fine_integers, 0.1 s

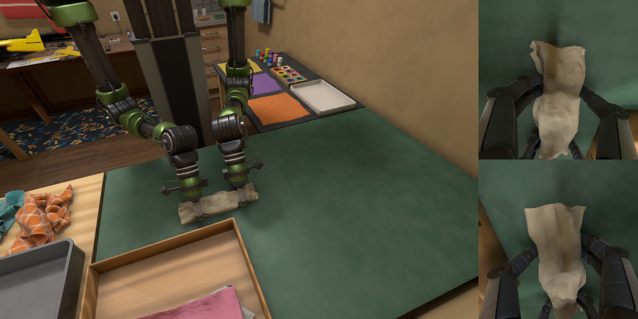R 451 -44 17, 0 0 -100, -100 1 0, 49, tips 0 -34 146, 12 31 147, -12 34 147. L 448 90 17, 0 0 -100, 100 -1 0, 48, tips 0 34 146, 12 -30 147, -12 -31 147. Base. Camera 861 -24 600, -69 20 -70, 32 95 -4
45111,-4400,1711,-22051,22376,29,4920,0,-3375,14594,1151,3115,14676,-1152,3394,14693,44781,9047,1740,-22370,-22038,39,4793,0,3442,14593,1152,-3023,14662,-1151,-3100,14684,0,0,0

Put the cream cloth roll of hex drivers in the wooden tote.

45099,-4405,1659,-22055,22384,37,3420,0,-3275,14594,1151,2681,14667,-1152,2794,14693,44785,9046,1738,-22366,-22033,31,3831,0,2842,14593,1151,-2523,14662,-1151,-2600,14684,14,-3,0
